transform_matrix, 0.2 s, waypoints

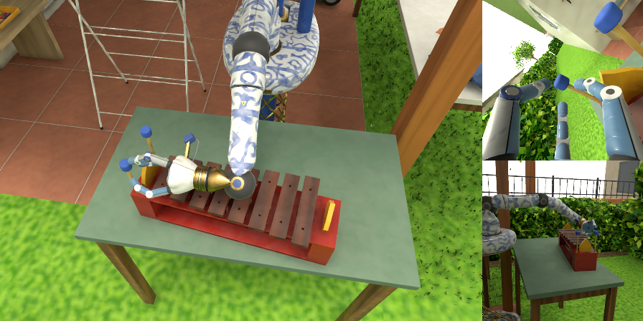R 674 -219 236, -5 -100 -5, -2 5 -100, 43, tips 0 -30 147, 25 15 147, -26 15 146. Base. Camera 1114 103 901, -60 -9 -79, -16 99 0
matrix: -0.999 -0.019 -0.047 0.674 0.046 0.050 -0.998 -0.219 0.022 -0.999 -0.049 0.236; gripper: 0.043; thumb: 0.000 -0.030 0.147; index: 0.025 0.015 0.147; middle: -0.026 0.015 0.146
base: 0.000 0.000 0.000

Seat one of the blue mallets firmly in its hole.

matrix: -0.999 -0.020 -0.044 0.674 0.043 0.052 -0.998 -0.224 0.022 -0.998 -0.051 0.235; gripper: 0.044; thumb: 0.000 -0.031 0.146; index: 0.025 0.014 0.147
